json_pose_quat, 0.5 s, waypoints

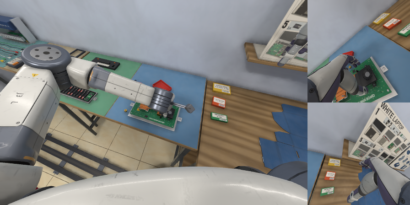R 410 -450 366, 0 0 -100, 62 -79 0, 96, tips 15 -12 123, 21 106 124, 4 106 125, -13 107 122, -28 104 102. L 433 -107 72, 0 -1 -100, -91 42 0, 74, tips 15 -2 125, 24 -91 125, 6 -91 125, -10 -40 66, -21 -39 60. Base. Head -5 54. Camera 123 -7 560, 59 -5 -81, -9 -100 0
{"right": {"position": [0.410, -0.450, 0.366], "rotation": [0.001, -0.945, -0.327, -0.001], "gripper": 0.096, "thumb": [0.015, -0.012, 0.123], "index": [0.021, 0.106, 0.124], "middle": [0.004, 0.106, 0.125], "ring": [-0.013, 0.107, 0.122], "little": [-0.028, 0.104, 0.102]}, "left": {"position": [0.433, -0.107, 0.072], "rotation": [0.002, 0.538, -0.843, 0.003], "gripper": 0.074, "thumb": [0.015, -0.002, 0.125], "index": [0.024, -0.091, 0.125], "middle": [0.006, -0.091, 0.125], "ring": [-0.010, -0.040, 0.066], "little": [-0.021, -0.039, 0.060]}, "base": [0.000, 0.000, 0.000], "head": [-0.089, 0.941]}

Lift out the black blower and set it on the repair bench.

{"left": {"position": [0.433, -0.106, 0.044], "rotation": [-0.001, 0.533, -0.846, -0.001], "index": [0.024, -0.092, 0.125]}, "base": [0.000, 0.000, 0.001]}
